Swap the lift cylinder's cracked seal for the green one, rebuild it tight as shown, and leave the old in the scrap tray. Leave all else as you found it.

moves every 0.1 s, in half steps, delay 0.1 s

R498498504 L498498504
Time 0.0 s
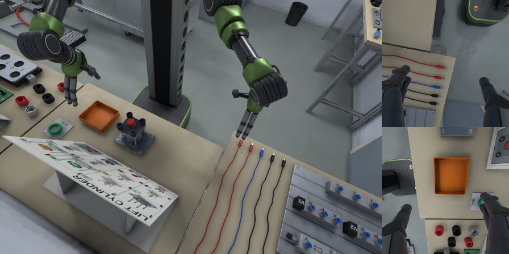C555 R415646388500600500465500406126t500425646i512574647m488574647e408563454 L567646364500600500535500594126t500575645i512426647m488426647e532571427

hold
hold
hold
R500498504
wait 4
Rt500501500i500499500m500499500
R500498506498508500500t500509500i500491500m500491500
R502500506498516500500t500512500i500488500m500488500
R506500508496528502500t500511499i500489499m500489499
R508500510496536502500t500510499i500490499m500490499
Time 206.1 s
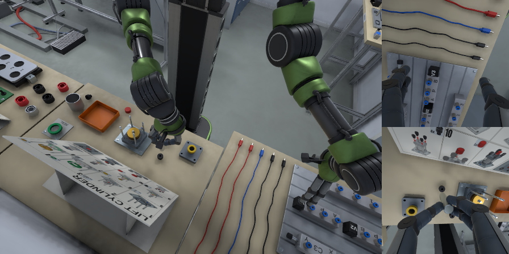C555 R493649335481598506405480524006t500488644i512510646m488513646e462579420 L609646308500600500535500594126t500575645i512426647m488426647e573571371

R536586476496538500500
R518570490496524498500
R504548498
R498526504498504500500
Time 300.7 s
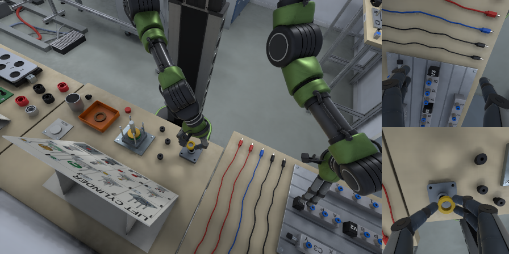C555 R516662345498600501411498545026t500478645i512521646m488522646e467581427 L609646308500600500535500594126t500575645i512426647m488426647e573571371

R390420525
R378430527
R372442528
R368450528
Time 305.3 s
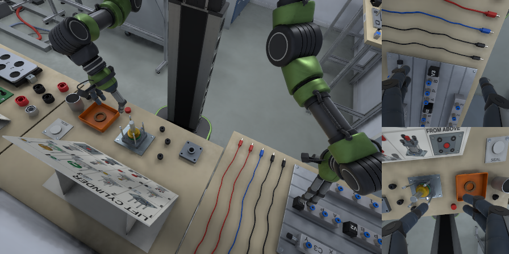C555 R442638366498600501411498545065t500458645i512541647m488541647e448590457 L609646308500600500535500594126t500575645i512426647m488426647e573570371

R387522563
R387526563
R387532563
R389538563
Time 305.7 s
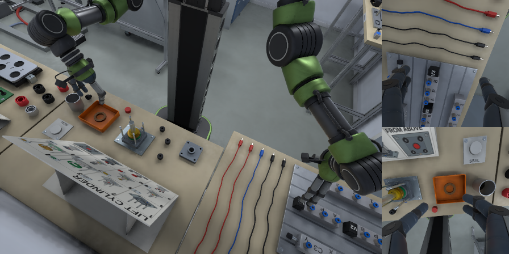C555 R423642377498600501411498545065t500458645i512541647m488541647e448591461 L609646308500600500535500594126t500575645i512426647m488426647e574570371

R391544561
R393550559
R401558555
R413564549
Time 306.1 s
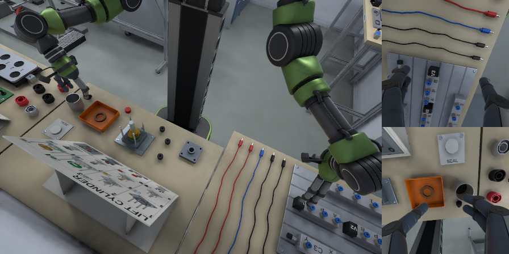C555 R405650387499600501411498545065t500458645i512541647m488541647e446590460 L609646308500600500535500594126t500575645i512426647m488426647e574570371

R440560535
R464550522
R486530510
hold
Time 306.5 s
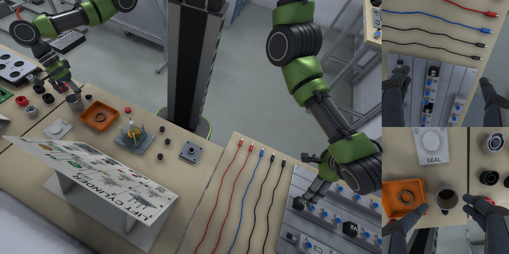C555 R395659392498600501411498545065t500458645i512541647m488541647e443590458 L609646308500600500535500594126t500575645i512426647m488426647e574570371

R500504502
hold
hold
hold
R500506502
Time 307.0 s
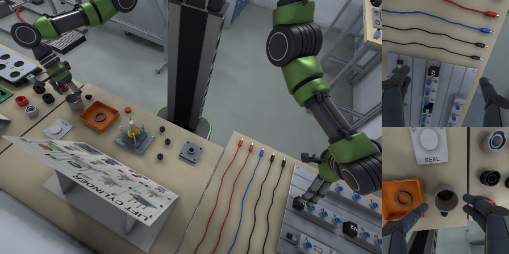C555 R395661392498600501411497545065t500458645i512541647m488541647e442590457 L609646308500600500535500594126t500575645i512426647m488426647e574570371

R500514502
R500524502
R500530502
R498534502
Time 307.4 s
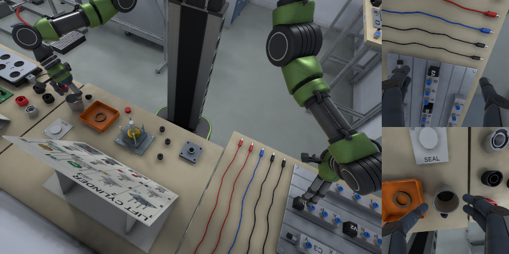C555 R395663392498600501411497545065t500458645i512541647m488541647e442590457 L609646308500600500535500594126t500575645i512426647m488426647e574570371

R498534502
R498524502
hold
hold
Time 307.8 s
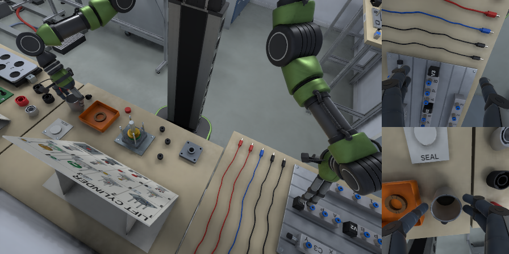C555 R395668392498600502411497545065t500458645i512541647m488541647e441590456 L609646308500600500535500594126t500575645i512426647m488426647e574570371

hold
Rt500504500i500496500m500496500
R500502502t500512500i500488500m500488500
Rt500512500i500488500m500488500
Rt500502500i500498500m500498500
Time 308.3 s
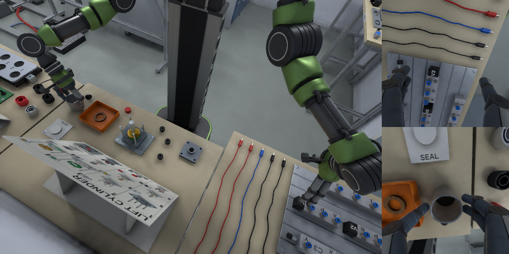C555 R395669392498600501411497545057t500463645i512537647m488537647e441590456 L609646308500600500535500594126t500575645i512426647m488426647e574570371

Rt500506499i500496499m500495499
Rt500513497i500491498m500490498
Rt500516495i500488497m500487497
R500494502t500515496
R504478500t500516496i500486497m500485497
R512460496
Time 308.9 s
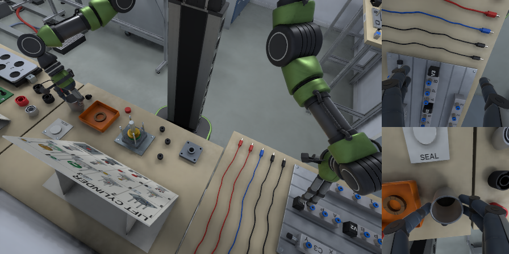C555 R395669392498600501411497545048t500468645i512533646m488534647e441590456 L609646308500600500535500594126t500575645i512426647m488426647e574570371

R532438486
R552422475500498500500
R574418463
R589422453
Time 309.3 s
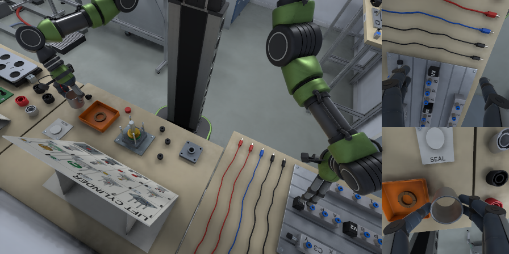C555 R399660390498600501411497545048t500468645i512533646m488534647e444590458 L609646308500600500535500594126t500575645i512426647m488426647e574570371

R599432449
R603438447
R605444445
R607448443
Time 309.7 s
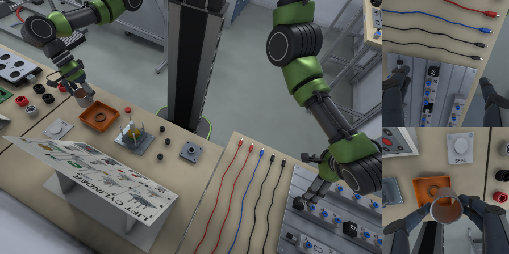C555 R415648381497600502410497544048t500468645i512533646m488534647e448591461 L609646308500600500535500594126t500575645i512426647m488426647e574570371

R609454443
R609458443
R611462441
R611466441
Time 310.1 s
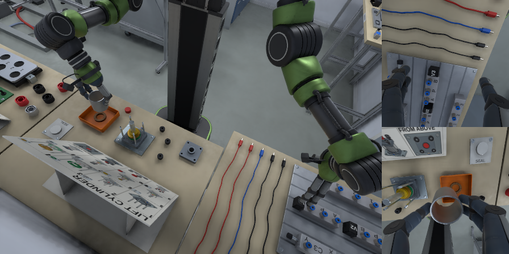C555 R434639371497600502410496544048t500468645i512533646m488534647e448590459 L609646308500600500535500594126t500575645i512426647m488426647e574570371

R613472441
R609478443
R593492453
R568506463
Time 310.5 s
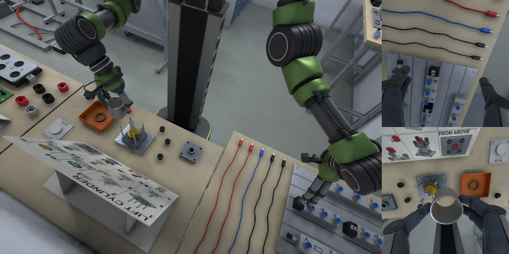C555 R453634360497600502410496544048t500468645i512533646m488534647e448590452 L609646308500600500535500594126t500575645i512426647m488426647e574570371

R540532480
R516550492
R504566502
R498572504
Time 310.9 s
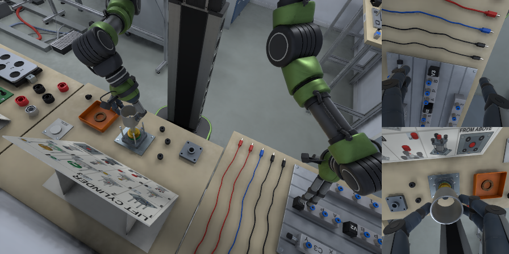C555 R463639355497600502410497544048t500468645i512533646m488534647e449589448 L609646308500600500535500594126t500575645i512426647m488426647e573570371

R498564504
R498550502
R500530502
hold
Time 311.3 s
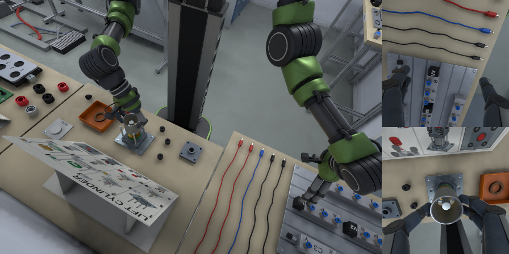C555 R463650355498600502410497544048t500468645i512533646m488534647e449589449 L609646308500600500535500594126t500575645i512426647m488426647e573570371

hold
hold
hold
R498502502500500502500
R498508502
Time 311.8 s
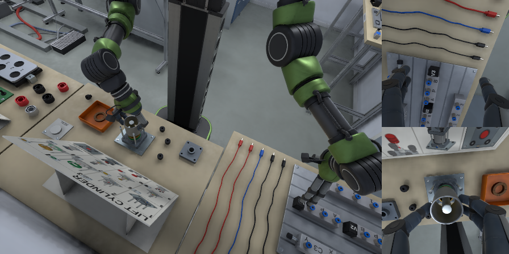C555 R463652355498600501410497544048t500468645i512533646m488534647e449589449 L609646308500600500535500594126t500575645i512426647m488426647e573570371

R498516502
R498520502
R498520502
R498518502
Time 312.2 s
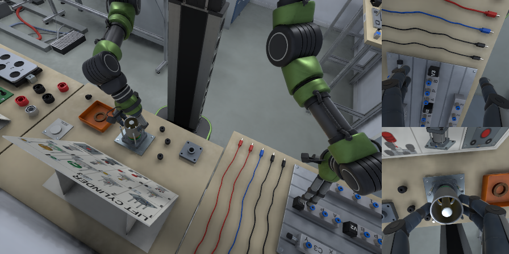C555 R463654355497600502410496544048t500468645i512533646m488534647e449589448 L609646308500600500535500594126t500575645i512426647m488426647e573570371

R498516502
R498516502
R498518502
R498520502
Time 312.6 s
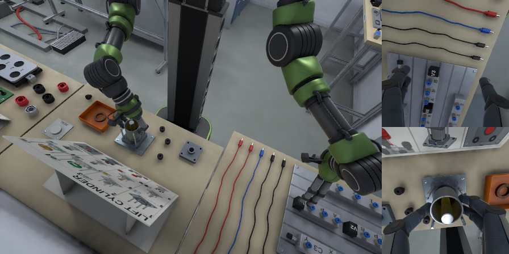C555 R463658355497600502410496544048t500468645i512533646m488534647e449589448 L609646308500600500535500594126t500575645i512426647m488426647e573570371

R498522504
R498520502
R498514504
hold
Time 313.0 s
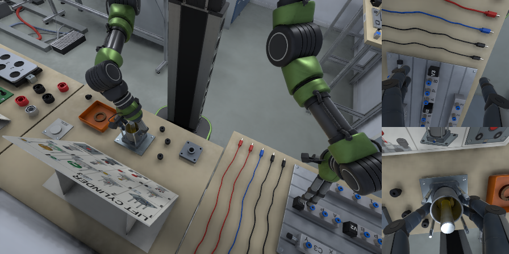C555 R462661355497600502410496544048t500468645i512532646m488534647e449589447 L609646308500600500535500594126t500575645i512426647m488426647e573570371

R500504504
hold
hold
hold
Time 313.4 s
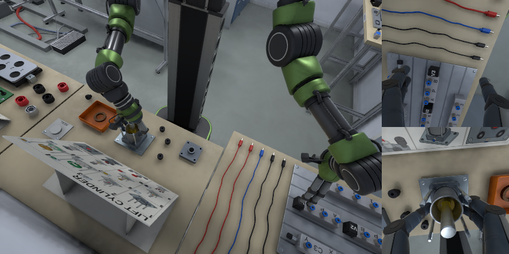C555 R462662355497600502410496544048t500468645i512532646m488534646e449589447 L609646308500600500535500594126t500575645i512426647m488426647e573570371

Rt500508499i500493499m500492499
R498498502t500501500i500499500m500499500
R498496502t500499500i500501500m500501500
R498492502t500498500i500503500m500503500
R500478502t500497500i500504500m500504500
R500460502t500492500i500508500m500508500
R500442504t500483500i500515500m500515500
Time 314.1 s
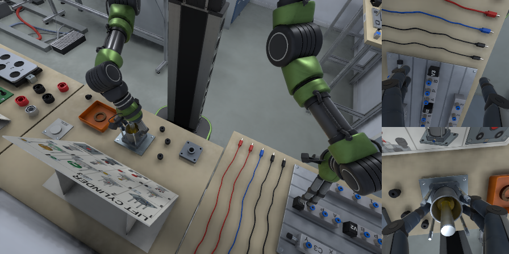C555 R462661355497600502410496544054t500465645i512535646m488537647e449589447 L609646308500600500535500594126t500575645i512426647m488426647e573570371

R502432504m500512500
R514422500t500491500i500509500
R532422496
R568436489
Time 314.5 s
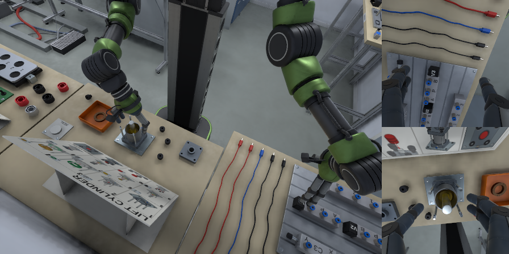C555 R463650355497600501410497544083t500449645i512549647m488550647e450589449 L609646308500600500535500594126t500575645i512426647m488426647e573570371

R600460483500500498500m500501500
R622488477498500498500
R630512478
R630532478498500496500
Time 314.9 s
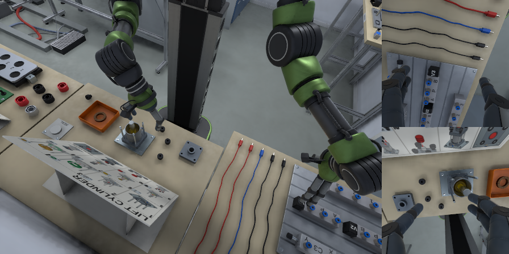C555 R478642352497600501410497544085t500448645i512551647m488551647e452589445 L609646308500600500535500594126t500575645i512426647m488426647e573570371

R628544478
R624556478
R618566481
R608578483498500496500
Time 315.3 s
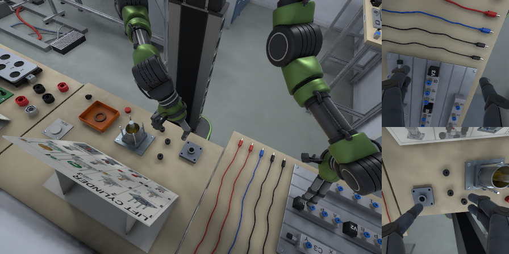C555 R500649347498600501410498544085t500448645i512551647m488551647e459586437 L609646308500600500535500594126t500575645i512426647m488426647e573570371

R592584485
R562578491
R532564496
R510540500
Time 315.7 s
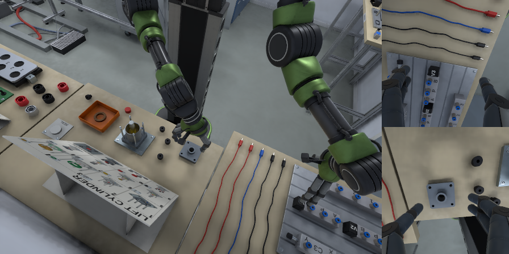C555 R517663344499600501410499544085t500448645i512551647m488551647e467581427 L609646308500600500535500594126t500575645i512426647m488426647e573571371

hold
hold
hold
R498498504498500500500
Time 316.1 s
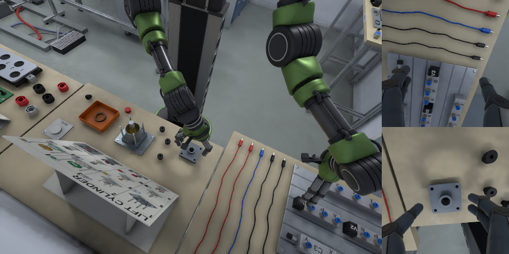C555 R519668344500600500410499544085t500448645i512551647m488551647e469580425 L609646308500600500535500594126t500575645i512426647m488426647e573571371

hold
hold
hold
R500506502
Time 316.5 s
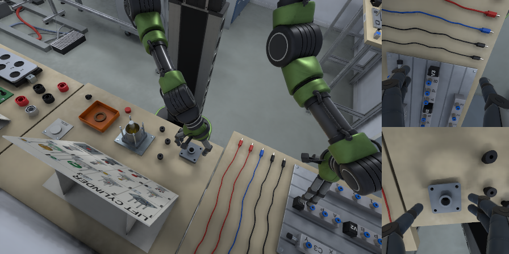C555 R519668344499600500410500544085t500448645i512551647m488551647e468580425 L609646308500600500535500594126t500575645i512426647m488426647e573571371

R500514502500500498500
R500522502
R500528502
R500532502
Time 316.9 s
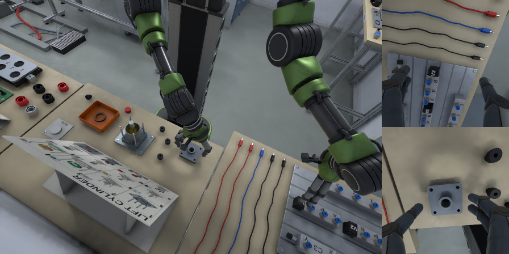C555 R519671344500600500410500544085t500448645i512551647m488551647e469579424 L609646308500600500535500594126t500575645i512426647m488426647e573571371

R500532502
R498522504
hold
hold
